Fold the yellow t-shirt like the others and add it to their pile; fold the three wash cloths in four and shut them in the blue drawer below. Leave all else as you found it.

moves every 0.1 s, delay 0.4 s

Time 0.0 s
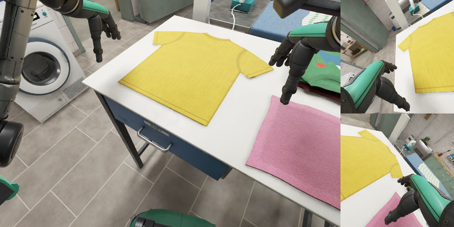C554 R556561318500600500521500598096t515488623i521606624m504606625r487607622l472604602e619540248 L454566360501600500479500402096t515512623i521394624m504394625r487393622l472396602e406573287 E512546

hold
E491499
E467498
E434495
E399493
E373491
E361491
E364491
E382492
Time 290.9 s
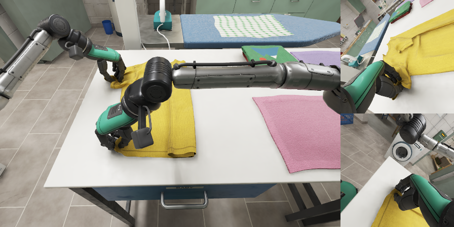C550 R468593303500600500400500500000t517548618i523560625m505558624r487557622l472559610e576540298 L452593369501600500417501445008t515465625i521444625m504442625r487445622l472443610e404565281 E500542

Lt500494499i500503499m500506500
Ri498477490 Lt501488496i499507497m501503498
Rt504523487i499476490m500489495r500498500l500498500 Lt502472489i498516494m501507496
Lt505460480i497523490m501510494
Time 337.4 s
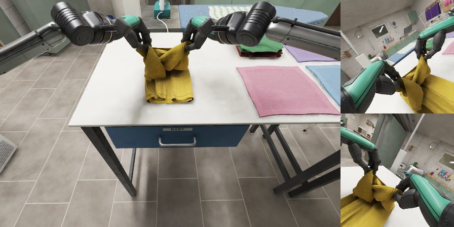C550 R513566373465588531465456583000t516549620i521561626m504560626r488553621l472555609e604537283 L481566372535588532467544416000t515451621i521439626m504441626r487446622l473444609e394549279 E500542

hold
hold
hold
R503500499 L503500500501500500500
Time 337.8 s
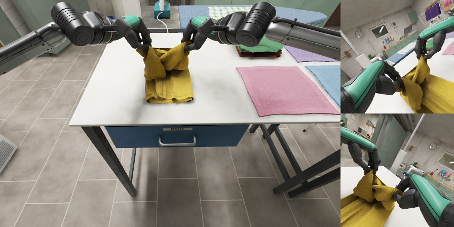C550 R513566373465588531465457583000t516549620i521561626m504560626r488553621l472555609e604537282 L481566372535588532467544416000t515451621i521439626m504441626r487446622l473444609e394549278 E500542

R506500498501500501500 L506500499
R509499496503500501500 L509499497502500499500
R510499494504500502500 L510499497504500499500
R510499494504501502500 L509500497504500498500
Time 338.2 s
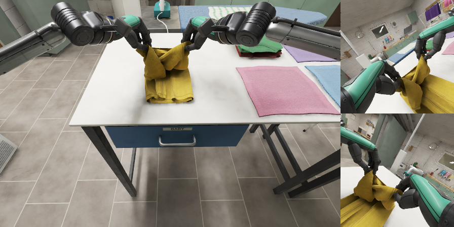C550 R513566373465588531465456583000t516549620i521561626m504560626r488553621l472555609e604537283 L481566372535588532467544416000t515451621i521439626m504441626r487446622l473444609e394549279 E500542

R508500494504501502500 L507500496504500498500
R504501494504500501500 L504502496504500498500
R501504493504500501500 L501504495505500499500
R500507492504500502500 L499507493505500499500
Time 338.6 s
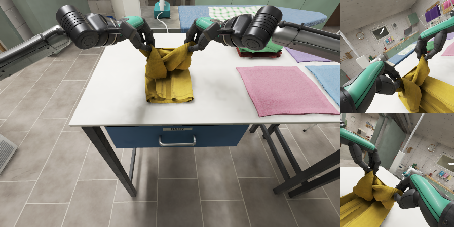C550 R516566372463586534466453582000t516549620i521561626m504560626r488553621l472555609e607538280 L484566371536587535467547418000t515451621i521439626m504441626r487446622l473444609e395551279 E500542

R499509491505500502500 L498509491505500498500
R499511491505500502500 L498511490504500498500
R499512491505500502500 L499512490505500498500
R499513491504500502500 L498513491505500498500
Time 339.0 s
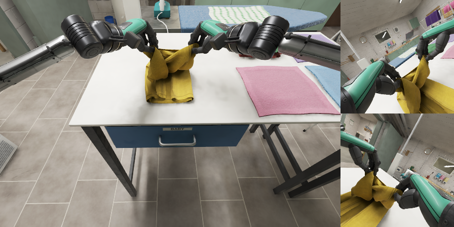C550 R518567370462584540468448579000t516549620i521561626m504560626r488553621l472555609e609541276 L486567370538583540468552421000t515451621i521439626m504441626r487446622l473444609e395554278 E500542

R499512491504500502500 L499512491504500498500
R499510491504500502500 L498511491504500499500
R499510491504500502500 L498511490504500499500
R498511490504500502500 L497511491504500498500
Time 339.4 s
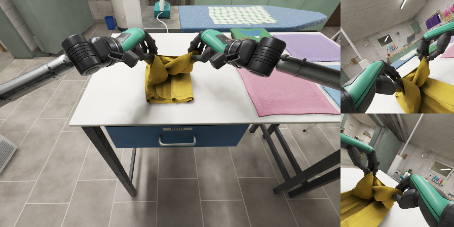C550 R518571366459579545469442575000t516549620i521561626m504560626r488553621l472555609e611547273 L486571366540579545470558425000t515451621i521439626m504441626r487446622l473444609e392558273 E500542

R497511490504500502500 L497511490504500498500
R497511490504500501500 L497511490504500499500
R497511490504500501500 L497511490504500499500
R497511491504500502500 L497511491503500499500
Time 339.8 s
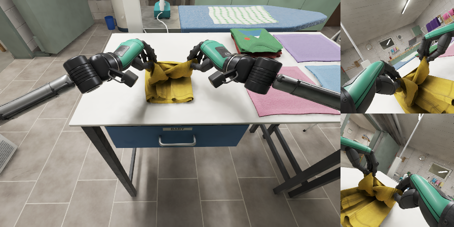C550 R517575363457576550471437572000t516549620i521561626m504560626r488553621l472555609e612553269 L485576363542576550471563428000t515451621i521439626m504441626r487446622l473444609e391564268 E500542

R497510491503500502500 L496510491503500499500
R497508492503500501500e500509494 L497508492503500499500
R497506493502500501500 L497508493502500499500
R498505496502500501500 L498506496502500499500
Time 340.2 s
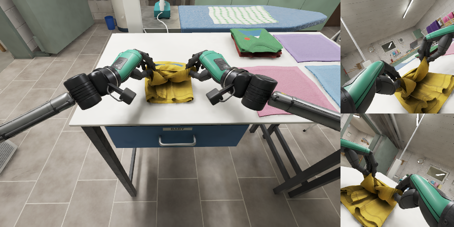C550 R516580359456572554472432568000t516549620i521561626m504560626r488553621l472555609e612560266 L484580359544572554473568432000t515451621i521439626m504441626r487446622l473444609e390569262 E500542

R499503497 L499503498
hold
hold
hold
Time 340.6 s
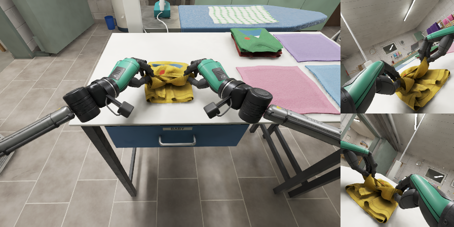C550 R515583356455569557474429565000t516549620i521561626m504560626r488553621l472555609e612564263 L483583355545569557474571435000t515451621i521439626m504441626r487446622l473444609e390573257 E500542

hold
R500500500
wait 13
R500500499 L499500498
R501500497501500500500 L499500497
R501500495 L500500495501500499500
R501500493502500501500 L500500493502500499500
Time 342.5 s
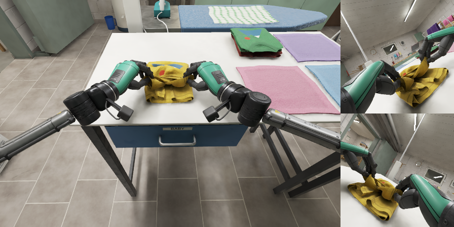C550 R514584355454568557474428564000t516549620i521561626m504560626r488553621l472555609e612566262 L482584355545568558474572436000t515451621i521439626m504441626r487446622l473444609e390574256 E500542

R501500492502500501500 L500501491502500499500
R502501490502500501500 L499501491502500499500
R502501490502500501500 L499501491502500499500e499503490
R501501490502500501500 L499501490503500500500e499503490
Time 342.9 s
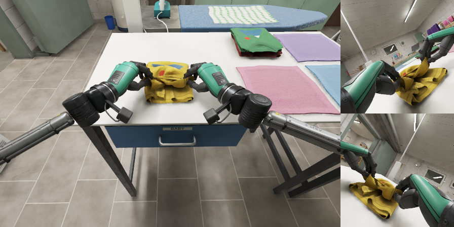C550 R515584354454567558474427564000t516549620i521561626m504560626r488553621l472555609e612566261 L482584354546567558475573436000t515451621i521439626m504441626r487446622l473444609e390575255 E500542

R501501492502500501500 L499501491502500500500
R501501492 L499502492501500499500
R501500494501500500500 L500500495501500499500
R501500496501500500500 L501501496
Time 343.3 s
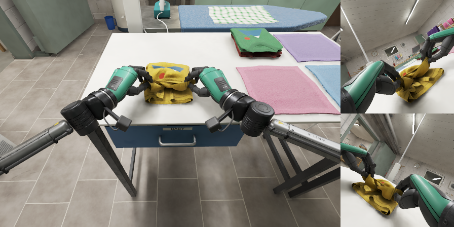C550 R515585350453565560475425561000t516549620i521561626m504560626r488553621l472555609e613568257 L482585350546565560476575438000t515451621i521439626m504441626r487446622l473444609e390577251 E500542

L500500498501500500500
hold
R500500500
hold
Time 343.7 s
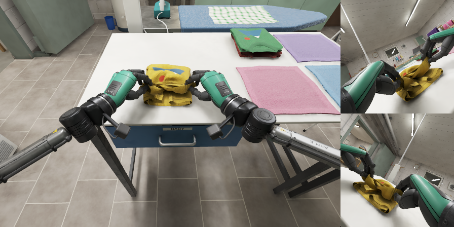C550 R516585347453563561476424560000t516549620i521561626m504560626r488553621l472555609e614570254 L482585347547563562476576440000t515452621i521439626m504441626r487446622l473444609e389579247 E500542

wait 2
R500500499t500504499i500488496 L500500499499500500500t501494498i499510497m500505498
R500500498499500500500t500496501i500493497m500497498r499503500l500503500 L500500498498500501500t501502501i500506498m500502499r500497500l500497500
R500500497497500499500t499487504i500498499m500501499r499507500l500507500 L500499497497500501500t500512503i500501499m500499499r500494500l500494500
R501499496496500498500t499486504i499500500r500507500 L499499496497500501500t500514503
R501499496495500498500t499483503i500507500m500506500r500509500l500508500 L499499495496500502500t500518502i500494500m500494500r500492500l500492500
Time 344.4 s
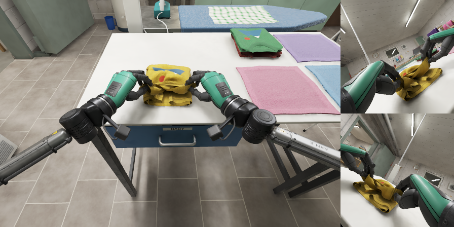C550 R515585347453563561476424560000t516549620i521561626m504560626r488553621l472555609e613570254 L482585347547563562476577440000t515452621i521439626m504441626r487446622l473444609e390579246 E500542

R500500495495500498500t499493501i500503500m500502500r500503500l500503500 L500499495495500502500t500508501i500497501m500498501r500497500l500497500
R500500494495500498500t500495500i500505500m500504500r500504500l500505500 L500500494494500502500t500506500i500495500m500496500r500495500l500495500
R500500492494500497500t500499500i500502500m500501500l500503500 L500501493493500502500m500498500
R500501491492500497500t500498500i500502500m500502500 L500501491493500503500r500497500
